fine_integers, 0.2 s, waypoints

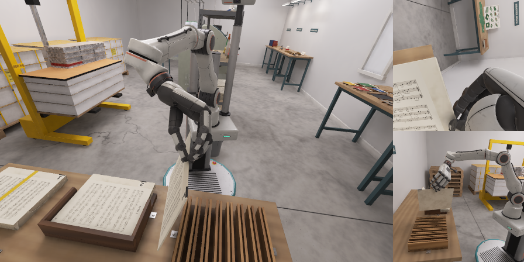R 713 -197 311, 64 -8 -76, 2 100 -8, 0, tips 22 59 175, 29 77 178, 5 73 177, -18 71 172, -39 74 155. Camera 1087 -243 616, -85 15 -51, 14 99 5
71277,-19696,31148,-88,24384,-1103,0,2167,5906,17487,2943,7715,17786,526,7317,17675,-1793,7117,17229,-3908,7407,15466

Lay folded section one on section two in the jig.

67843,-22863,30360,-2049,24244,-1844,0,2496,8543,16330,2837,5786,16963,639,6734,17373,-1793,7107,17229,-3903,7400,15467
